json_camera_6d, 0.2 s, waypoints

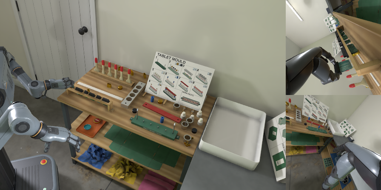R -325 207 995, -7 76 65, 95 -16 28, 96, tips 17 -13 122, 29 106 123, 6 107 125, -18 107 121. L -485 -95 1656, 46 -42 78, -88 -18 43, 16, tips 17 -24 123, 25 -67 125, 6 -45 63, -14 -43 56. Base. Camera 1161, 7 -76 -65
{"right": {"position": [-0.325, 0.207, 0.995], "rotation": [-0.318, -0.633, 0.706, 0.946, -0.159, 0.283], "gripper": 0.096, "thumb": [0.017, -0.013, 0.122], "index": [0.029, 0.106, 0.123], "middle": [0.006, 0.107, 0.125], "ring": [-0.018, 0.107, 0.121]}, "left": {"position": [-0.485, -0.095, 1.656], "rotation": [0.038, 0.890, 0.454, -0.885, -0.181, 0.429], "gripper": 0.016, "thumb": [0.017, -0.024, 0.123], "index": [0.025, -0.067, 0.125], "middle": [0.006, -0.045, 0.063], "ring": [-0.014, -0.043, 0.056]}, "base": [0.000, 0.000, 0.000]}

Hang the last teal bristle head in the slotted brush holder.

{"right": {"position": [-0.324, 0.207, 0.994], "rotation": [-0.318, -0.633, 0.706, 0.946, -0.159, 0.283], "gripper": 0.096, "thumb": [0.017, -0.013, 0.122], "index": [0.029, 0.106, 0.124], "middle": [0.006, 0.107, 0.125], "ring": [-0.018, 0.107, 0.121]}, "left": {"position": [-0.486, -0.084, 1.665], "rotation": [0.035, 0.891, 0.452, -0.885, -0.183, 0.429], "gripper": 0.000, "thumb": [0.019, -0.030, 0.122], "index": [0.025, -0.060, 0.123], "middle": [0.006, -0.044, 0.065], "ring": [-0.013, -0.043, 0.057]}, "base": [0.000, 0.000, 0.000]}
